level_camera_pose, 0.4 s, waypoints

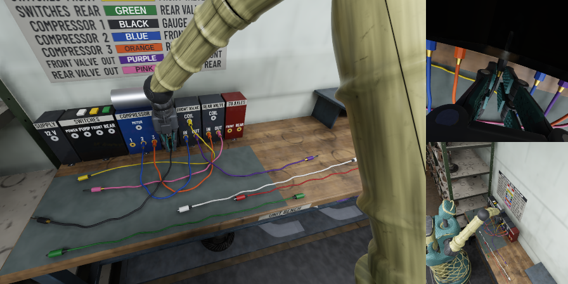R -166 438 538, -2 100 9, 97 -1 24, 13. Head -4 39. Camera 499, 0 62 78, 100 0 0
R459609385498600509597499524013 E500500

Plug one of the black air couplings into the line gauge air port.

R458610387497599512597500524000
